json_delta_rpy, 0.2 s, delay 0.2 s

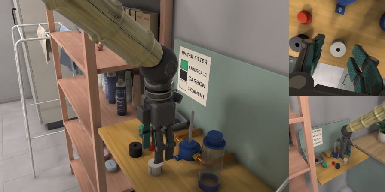R 737 -502 73, 1 0 -100, -12 -99 0, 58. Camera 403 -951 482, 50 76 -42, 84 -55 0

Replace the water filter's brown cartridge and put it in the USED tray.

{}
